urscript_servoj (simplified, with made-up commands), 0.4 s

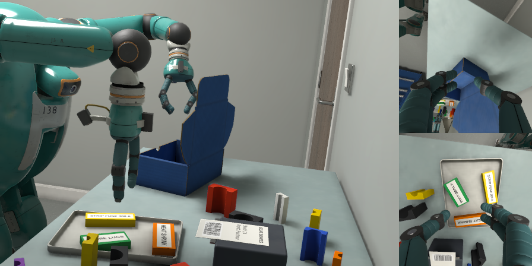R joints 80 76 -65 76 94 -89 -86, 527 -423 110, 1 1 -100, -26 97 0, 56, tips 0 -37 145, 12 36 146, -12 36 147. L joints 87 83 -69 121 102 -60 -96, 437 177 156, 20 -39 -90, 90 44 1, 30, tips 0 24 146, 12 -23 146, -12 -23 146. Torso joints 474. Base. Camera 851 -1198 393, -24 95 -21, 96 26 9
right: servoj([1.4009, 1.3211, -1.1373, 1.3321, 1.6492, -1.5563, -1.5014])
right: rq_move(142)
right: set_thumb([0.000, -0.037, 0.145])
right: set_index([0.012, 0.036, 0.146])
right: set_middle([-0.012, 0.036, 0.147])
left: servoj([1.5217, 1.4449, -1.1994, 2.1125, 1.7760, -1.0559, -1.6834])
left: rq_move(194)
left: set_thumb([0.000, 0.024, 0.146])
left: set_index([0.012, -0.023, 0.146])
left: set_middle([-0.012, -0.023, 0.146])
set_torso([0.474])
set_base([0.000, 0.000, 0.0000])

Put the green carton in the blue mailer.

right: servoj([1.3935, 1.3248, -1.1711, 1.3088, 1.6606, -1.5226, -1.7640])
right: rq_move(143)
right: set_index([0.012, 0.035, 0.146])
right: set_middle([-0.012, 0.035, 0.147])
left: servoj([1.5201, 1.4440, -1.2005, 2.1118, 1.7756, -1.0552, -1.6840])
left: rq_move(195)
left: set_thumb([0.000, 0.024, 0.145])
left: set_middle([-0.012, -0.022, 0.146])
